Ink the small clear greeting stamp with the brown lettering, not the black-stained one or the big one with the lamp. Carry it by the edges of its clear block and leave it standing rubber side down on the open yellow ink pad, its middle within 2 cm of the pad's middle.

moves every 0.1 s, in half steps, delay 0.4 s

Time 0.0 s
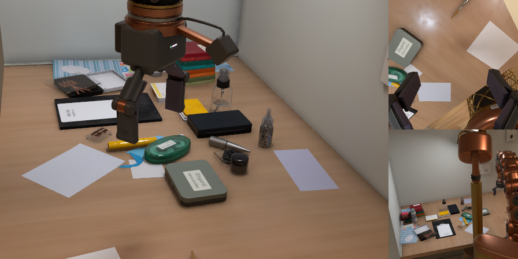C527 R494578403500600500451500413096e441487400

hold
R495504514500500503500
R487508538502500507493
R479514562507500510500
R475518576509500514491
R472522587510500517500
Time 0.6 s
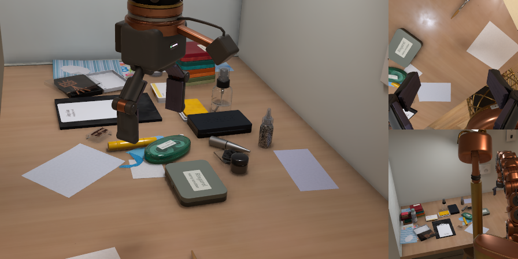C527 R494578403500600500451500413096e441487400

R469524594511500518493
R465524596513500520500
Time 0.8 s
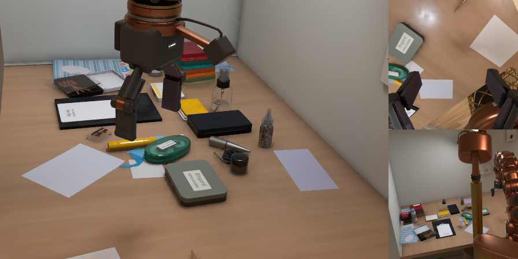C527 R492579408497600501451499413090e442488402

R468526596513500520492
R470528597513500522500
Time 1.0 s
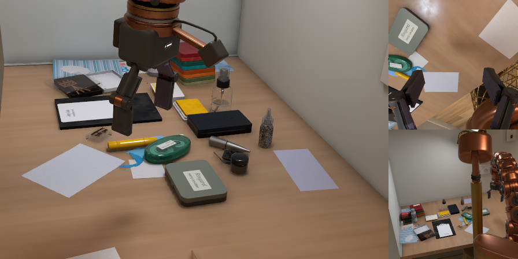C527 R489581416491600504451500413084e443489406

R468530599515500524491
R468532596516500525500
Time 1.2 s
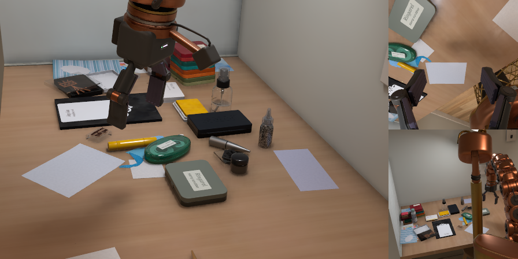C527 R486584426485598508451500413079e445491410

R468534593517500528500
R469536592518500529500
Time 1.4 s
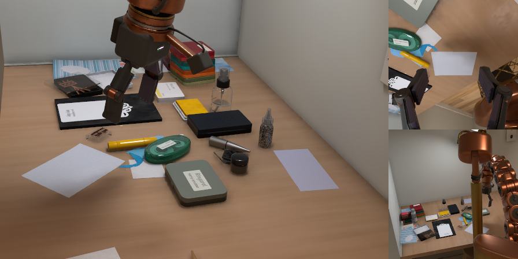C527 R482587437477597512451499413073e447494414

R470538590519500532500
R473540582519502532500
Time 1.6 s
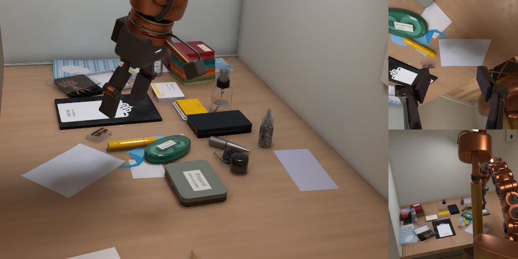C527 R479590447469594516452499413067e450498419

R476540572519502532500
R480538557520500530500
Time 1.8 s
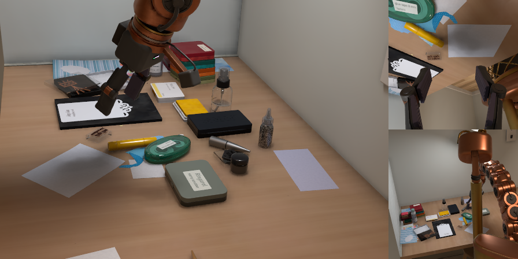C527 R476593457460589521452499412067e454504422

R483538542518500529500
R491524526513502520500
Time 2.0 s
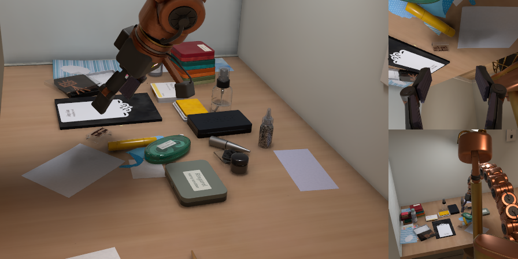C527 R473597466450582527452499412067e459511426

R496514512
hold
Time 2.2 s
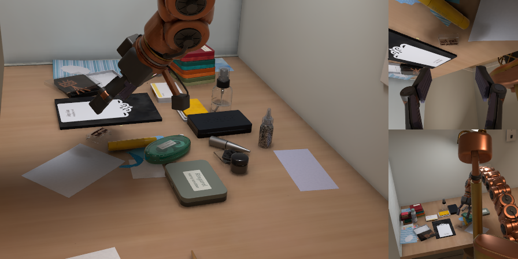C527 R470601473441574532452499412067e464519429

hold
R500502497502500501496
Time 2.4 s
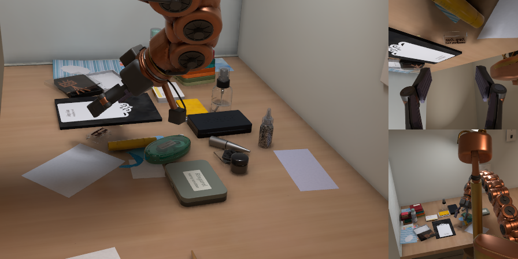C527 R469605477434566535452499412067e468528430

R495516496
R489532494500502500493
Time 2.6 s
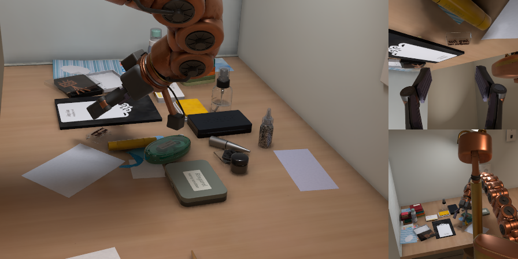C527 R468606478433565537452500412067e470531430

R485538494
R488536493
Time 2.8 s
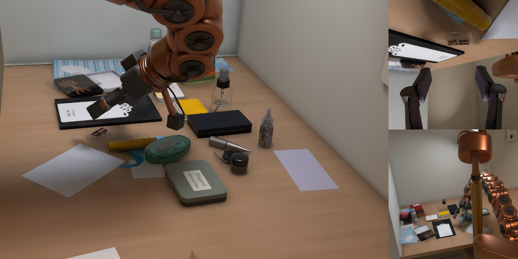C527 R468606478433565537452500413067e470531430

R494532495
R497528498
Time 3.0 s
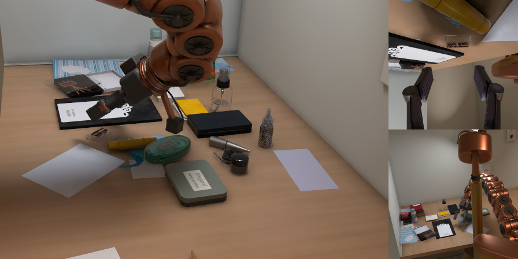C527 R467608478433564537452500413062e470532430

R500520500
R500514500
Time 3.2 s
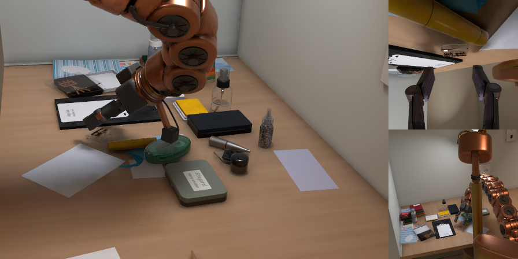C527 R466612477433564538451500413058e470534430

hold
hold
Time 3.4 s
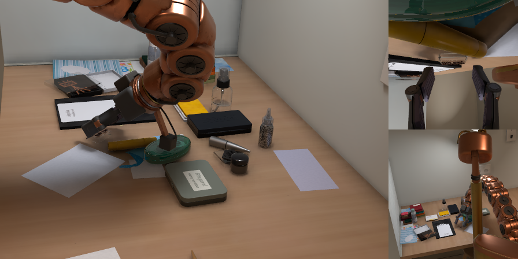C527 R465616477433564538451500413058e470536430

R500500500500502500475
hold
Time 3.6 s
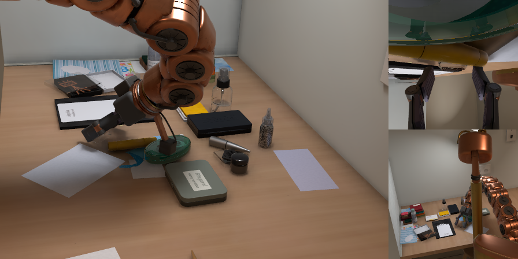C527 R465617477433564538451500413058e471537430

R498500499500500500500
hold
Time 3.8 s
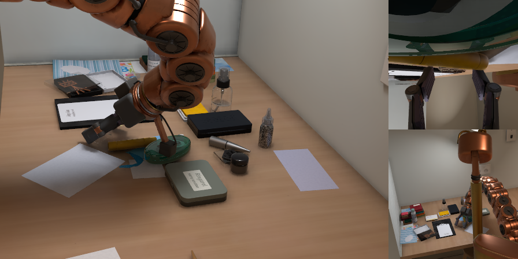C527 R465618477433564538451500413058e471538430

hold
R500500500
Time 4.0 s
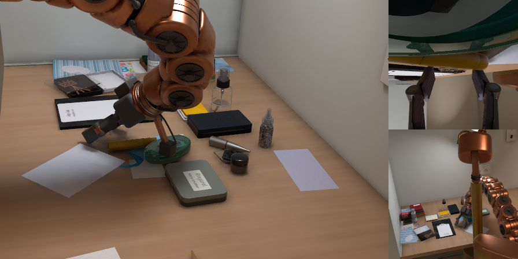C527 R465618477433564538450500413055e471538430

hold
hold
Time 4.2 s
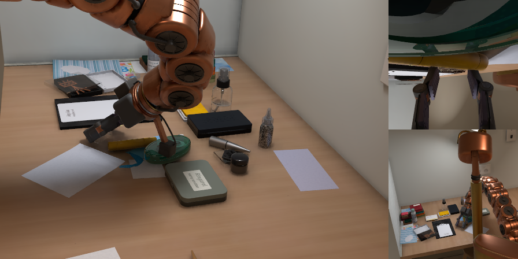C527 R465618477433564538450500413042e471538430

hold
hold
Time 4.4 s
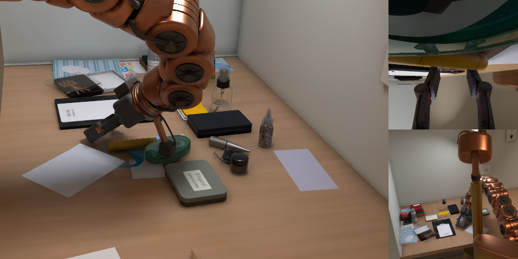C527 R465618477433564538450500413041e471538430

R497488500492504487500
R496478502483506472500
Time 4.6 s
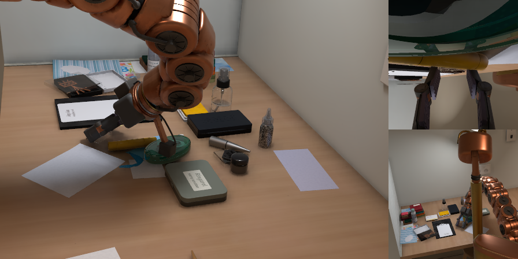C527 R465618477433564538450500413041e471538430

R495474504480506467500
R494482501478508466500
R497482500478508466500
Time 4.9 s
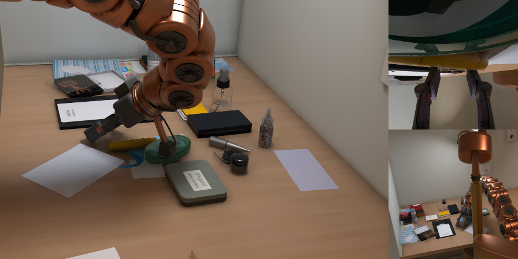C527 R465618477434565538450500413041e471538430

R494486501478508466500
R497488500477508468500
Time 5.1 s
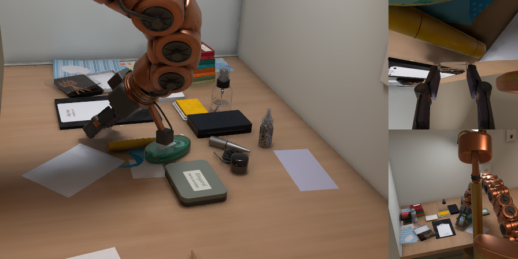C527 R465615477443574535448500415041e466530431

R494492498477508468500
R496494499477508468500
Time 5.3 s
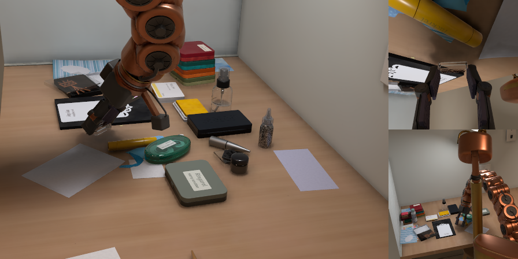C527 R464614477454583530445500417041e459522435

R493496500476508469500
R492496501474508468500
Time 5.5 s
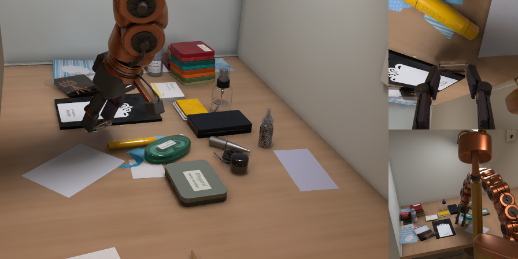C527 R464613478465590525442500418041e452515439

R495500504474508468500
R493500502474508471500
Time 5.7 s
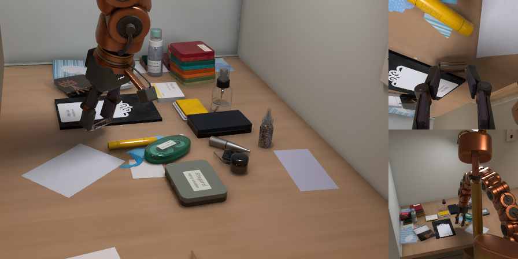C527 R463612477476595518440500420041e444510443

R494500501474508471500
R494504501473508470500
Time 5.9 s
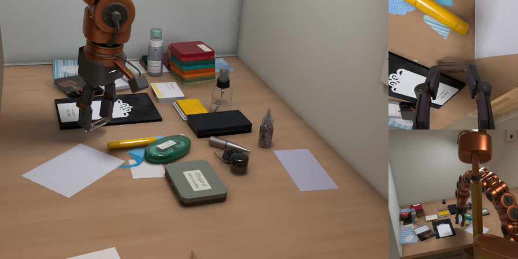C527 R463612477488599510438500422041e435508449

R494506501472508471500
R493508502473508472500
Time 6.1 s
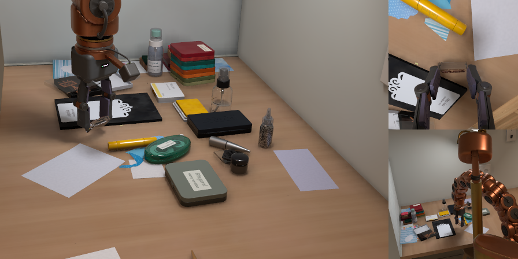C527 R462612477499600501435500424041e426507456

R496510502473508472500
R497514500472508474500
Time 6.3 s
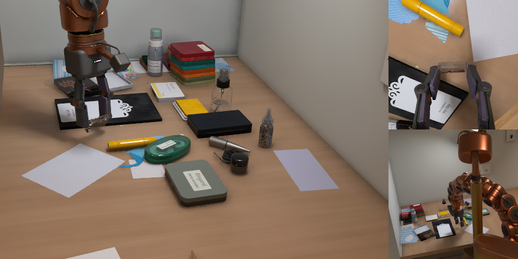C527 R462612477510599492433500426041e417508462

R497514500472508474500
R496514502472508474500e484536541
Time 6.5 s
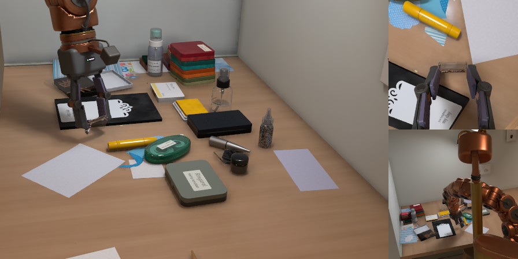C527 R461612478520596481431500428041e409513468

R499514502475508476500e500528543
R499512502482506484500e503524530
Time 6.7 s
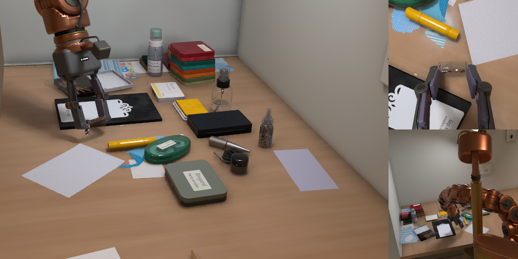C527 R461614478528591470429500430041e402518472

hold
hold
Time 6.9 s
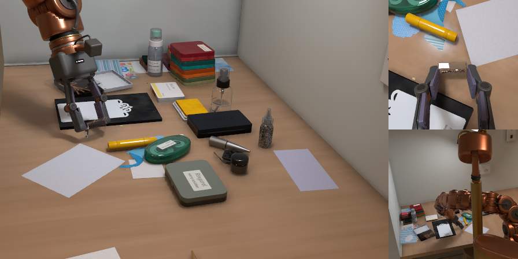C527 R460615478536585461427500432041e398525475

R500498500
hold
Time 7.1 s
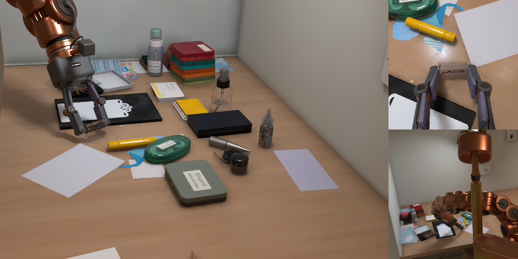C527 R460617478541578452425500434041e398528480

hold
R500504500
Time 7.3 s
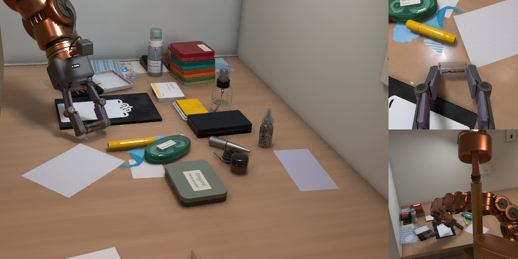C527 R460616478542576451424500435041e398530481

R500508500
Re502498504
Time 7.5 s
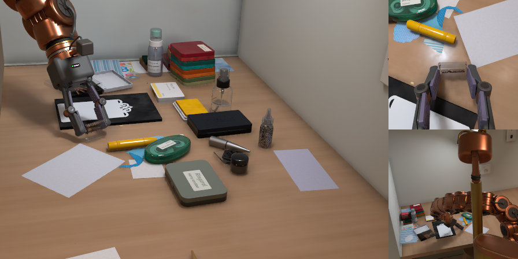C527 R460616478542577451424500435041e398529481

R498502499500500500517
hold
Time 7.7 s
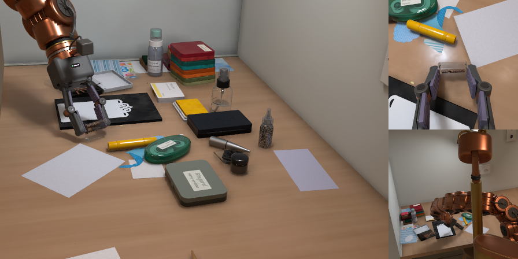C527 R460616478542577451424500435041e398529481

hold
hold
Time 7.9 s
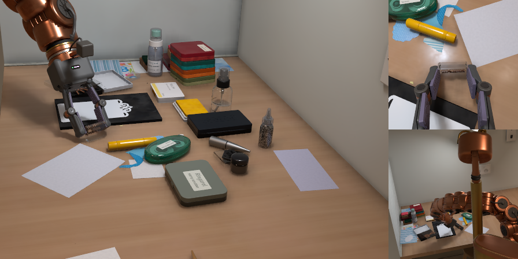C527 R460617478542577451424500435041e398530481

hold
hold
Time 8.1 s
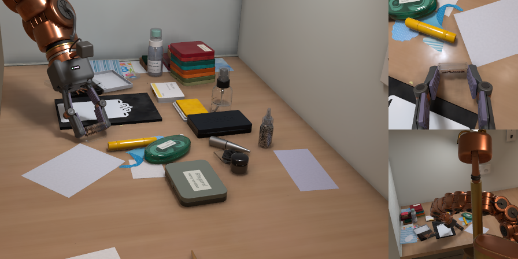C527 R460618478542577451424500435045e398529482

R501500498502500501500
R501496498512500511500
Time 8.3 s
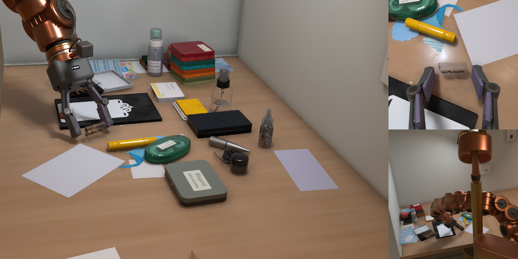C527 R460617478542577451424500435058e398529482

R502494497523500520500
R504492495529500524500
R504492495531500526500
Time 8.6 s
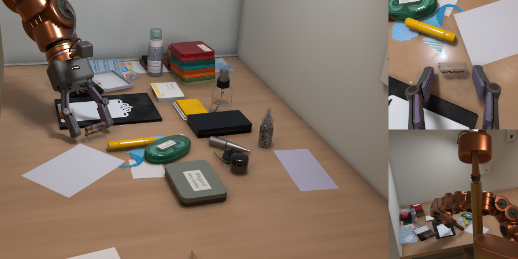C527 R460617478542577451424500435058e398529482

R502494497531500526500
R502496494528500526500e570448443
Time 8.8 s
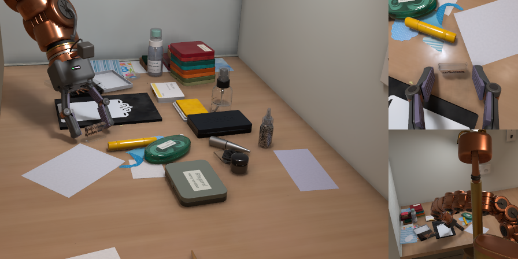C527 R460617478540579454424500435058e399527481

R505494496529498524500
R503496492528500526500
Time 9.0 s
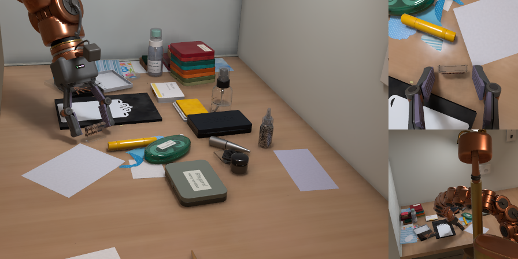C527 R461617478532587462424500435058e403521478

R506496492531500526500
R506498495531500526500
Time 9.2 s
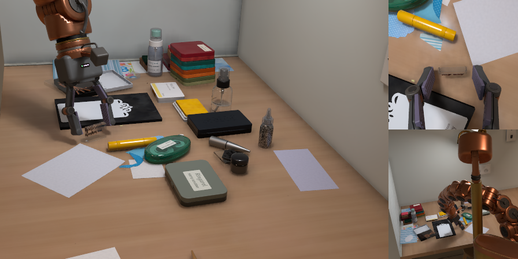C527 R461616477524593472424500435058e409515473

R506498495531500526500
R506498495529500524500
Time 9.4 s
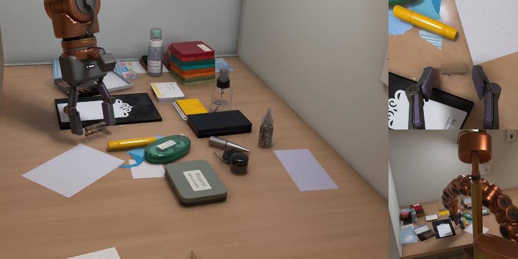C527 R462616477515597483425500434058e417510466

R506500492529500524500
R506502492530500527500
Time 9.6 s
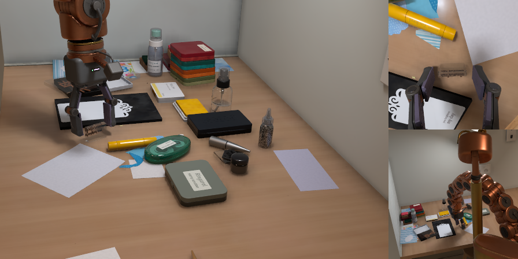C527 R462615476506600493425500434058e425508458

R505502494530500527500
R503504492530500527500
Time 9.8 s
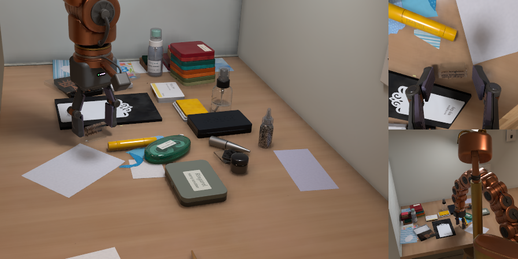C527 R462615476496600504425500434058e433507450

R503504492531500526500
R505504494531500526500
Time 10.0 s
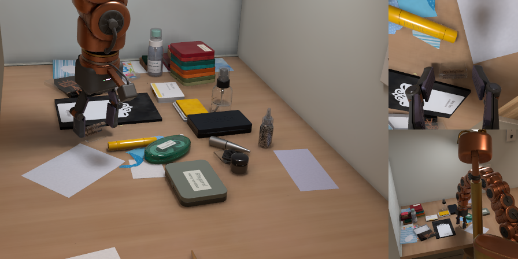C527 R463615475488598515425500434058e440508442

R505504496529500524500
R504508495528500526500
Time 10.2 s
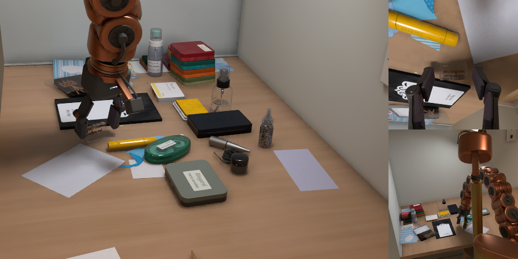C527 R464615474478594525425500434058e447511433

R501508496528500526500
R504506495526500525500
